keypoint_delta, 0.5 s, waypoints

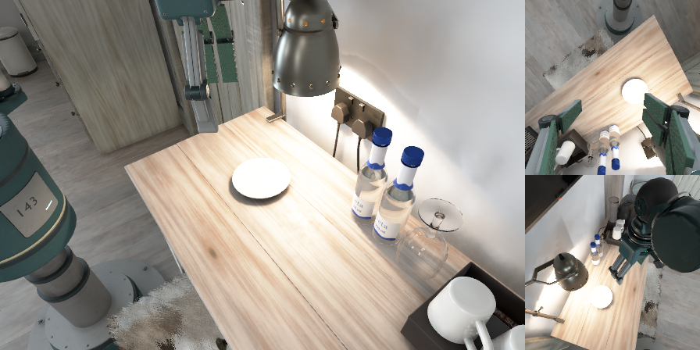R -92 274 460, 2 100 1, 4 -2 100, 128. Camera 1383, -4 70 72, 100 6 0

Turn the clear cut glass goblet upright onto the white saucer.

R570528445587499556441499471
